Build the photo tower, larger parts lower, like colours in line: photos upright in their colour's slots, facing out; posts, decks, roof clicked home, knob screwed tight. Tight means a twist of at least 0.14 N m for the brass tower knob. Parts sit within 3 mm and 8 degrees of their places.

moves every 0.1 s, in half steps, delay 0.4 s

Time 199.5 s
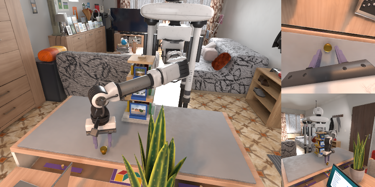C527 R465629381499600500402499479043e543557427

R500502500500500500460
hold
R500500500500500500467
hold
R500496500
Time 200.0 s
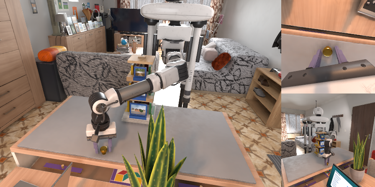C527 R464634381499600500402499479043e542560426

R500480500
R499458503
R501428520498492501500
R501406539495484503500
R500390551486480507500
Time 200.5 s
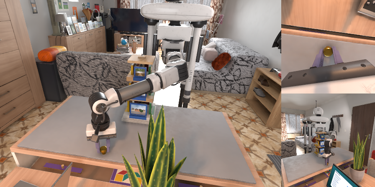C527 R465634381499600500402499479028e542560426

R498384555477478511500
R496380555472478516500e561418526
R494378556469478519500e562456519
R498376556470476521500e557494508
R503372556473474522500e547502506
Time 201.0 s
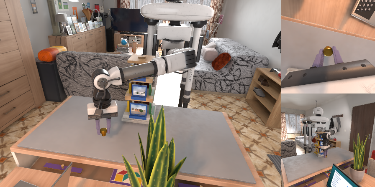C527 R465612390496600492405493469028e549547428

R511372559477474522500e538490510
R521376566485476519500e529490508
R535384572495476513500e523482511
R547392577506476508500
R559404585517478503500
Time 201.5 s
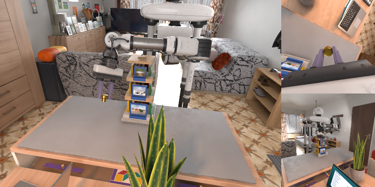C527 R465580405483592465417467454028e564536432

R568414594525482497500
R579426597532484493500e533454535
R583436602537486489500
R588448604540490485500
R587460602539496483500
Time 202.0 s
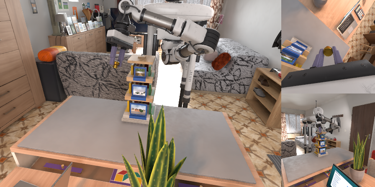C527 R477552426483591463431462438028e572529436

R572488583535500485500
R550512558527500487500e522514500
R526528530516500492500e513518494
R508530512e515506504
R499518503e512496507
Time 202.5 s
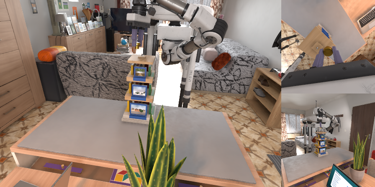C527 R499538452496599490435490425028e581520444

R500506500e504496505
Re501498502
hold
R500498500500498500500
R498500501502484499500
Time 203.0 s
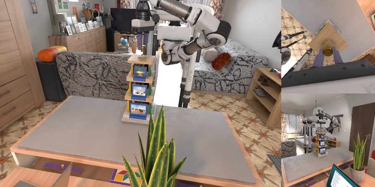C527 R504544457500600500435500424028e586522445

R498504501502472499500
R498508501502478499500
R500508500500490500500
R500510500
R500510500
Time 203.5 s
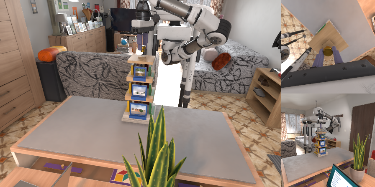C527 R503544457501600501441501420028e586521446

R500508500
R500506500
R500504500
hold
hold
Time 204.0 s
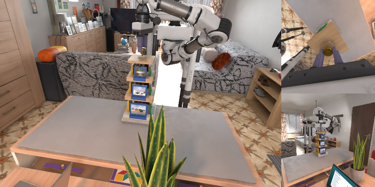C527 R503547457501600501447501415028e587520448

hold
R500502500
R500504500
R500504500
R500504500500508500500
R501504502502548499500e484536468
R501504502502594499500e478548460
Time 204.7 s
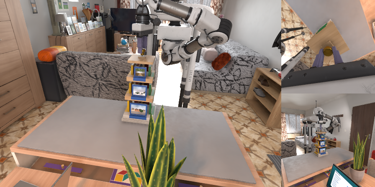C527 R503548457501600501447501415028e588520448

R500504500502616499500e482536471
R502504499502620499500e490520485
R502504499502622499500e498506496
R502504499502624499500e499504498
R502504499502622499500e503500501
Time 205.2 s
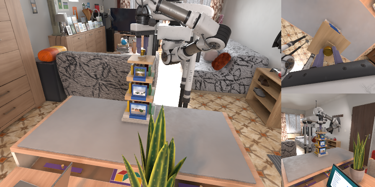C527 R503548457500600500416501446028e585526443

R500504500502622499500e498504496
R500504500502622499500e502500499
R502504499502622499500e499504498
R502504499502622499500e503500501
R499504498500622500500e499504498
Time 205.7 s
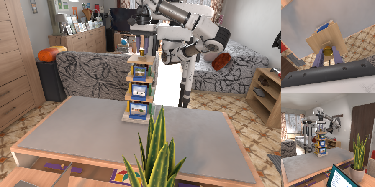C527 R504548457500600501413500549028e584528441

R499504498500622500500e501498502
R499504498502622499500e499504498
R499504498502622499500e503500501
R499504498500624500500e501504497
R500504500500624500500e503500501
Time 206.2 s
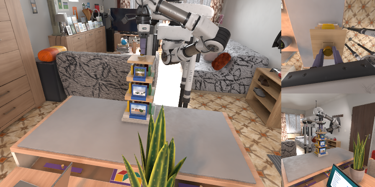C527 R504548457500600500503500600028e584528441

R498504501502622499500e498504496
R498504501502622499500e500500500
R498504501502622499500e499502498
R500504500502622499500e503500501
R500504500502622499500e501504497
